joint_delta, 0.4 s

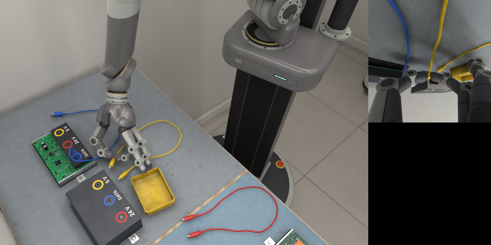R joints 34 50 -12 120 -68 -51 -47, 515 -240 884, 55 26 -79, -29 95 11, 4, tips 0 -16 158, 30 98 175, 0 11 160, -30 107 171. Torso joints 874. Camera 848 218 1701, -54 -34 -77, -54 84 1

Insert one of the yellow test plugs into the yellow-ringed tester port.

R500479496511485502524496t500511494i500497502m500483490r500493504
